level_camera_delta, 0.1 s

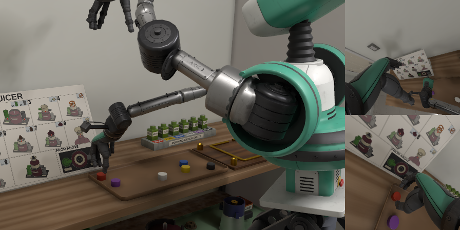R -205 590 1438, 0 100 1, -53 0 85, 42, tips 15 19 124, 23 75 125, 6 75 125, -10 40 66, -21 39 60. L -164 144 1414, 0 100 0, 88 0 -48, 96, tips 15 12 123, 21 -106 124, 4 -106 125, -13 -107 122, -28 -104 102. Base. Camera 637, 1 27 96, 100 -4 0

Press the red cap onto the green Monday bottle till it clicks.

R502514500500500500493t500507500i500497500m500497500r500500499l500501499 L500500500 B500500500
